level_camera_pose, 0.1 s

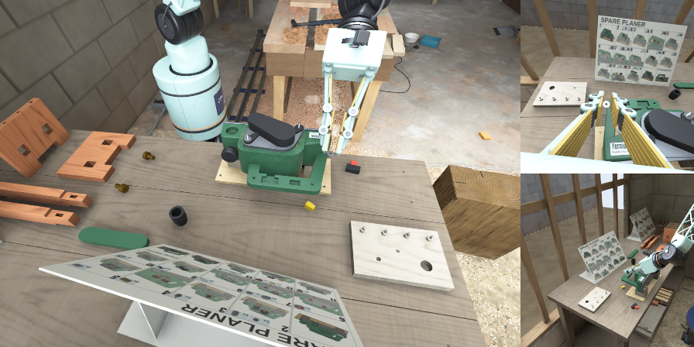R 149 392 406, -23 61 -76, -95 2 31, 16. Camera 582, -3 77 64, 100 4 0
R537598351477561424405502531016

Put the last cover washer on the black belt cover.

R530592362474562426406500533014
